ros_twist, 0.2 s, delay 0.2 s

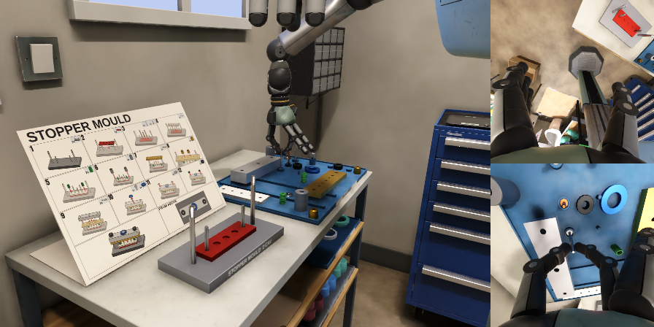R 418 -548 81, -7 4 -100, -89 45 8, 4, tips 0 -11 145, 23 98 133, 0 10 146, -23 100 132. L 373 239 446, 0 0 -100, 0 -100 0, 126, tips 0 76 145, 23 -74 147, 0 -74 147, -23 -74 147. Base. Camera 355 640 418, 15 -94 -31, -99 -15 1

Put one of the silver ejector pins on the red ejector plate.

right_twist: {linear: {x: 0.008, y: 0.009, z: 0.090}, angular: {x: 0.00, y: 0.00, z: 0.00}}
right_gripper: {position: 0.001}
right_thumb: {thumb_x: 0.000, thumb_y: 0.000, thumb_z: 0.000}
right_index: {index_x: 0.000, index_y: 0.000, index_z: 0.000}
right_middle: {middle_x: 0.000, middle_y: 0.000, middle_z: 0.000}
right_ring: {ring_x: 0.000, ring_y: 0.000, ring_z: 0.000}
left_twist: {linear: {x: 0.000, y: 0.000, z: 0.000}, angular: {x: 0.00, y: 0.00, z: 0.00}}
left_gripper: {position: 0.126}
left_thumb: {thumb_x: 0.000, thumb_y: 0.000, thumb_z: 0.000}
left_index: {index_x: 0.000, index_y: 0.000, index_z: 0.000}
left_middle: {middle_x: 0.000, middle_y: 0.000, middle_z: 0.000}
left_ring: {ring_x: 0.000, ring_y: 0.000, ring_z: 0.000}
cmd_vel: {linear: {x: 0.000, y: 0.000}, angular: {z: 0.00}}
